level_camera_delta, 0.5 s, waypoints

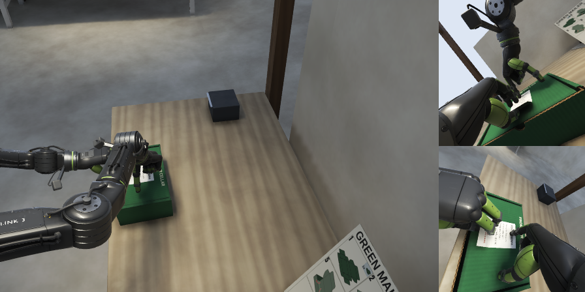R -228 888 837, -3 99 -17, 24 17 96, 55, tips 15 0 124, 27 100 126, 6 40 64, -10 38 59, -21 38 55. L -304 886 870, 64 75 16, -73 66 -19, 10, tips 15 -32 123, 25 -58 125, 6 -57 125, -10 -42 56, -22 -41 52. Base. Camera 989, 0 67 75, 100 -1 0

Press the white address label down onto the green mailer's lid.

R500506498497500500501t499499500i500501500m500499500r500500500l501500501 L500500500500500500523t500515500i499492501m500491500r500502508l500501506 B500500500
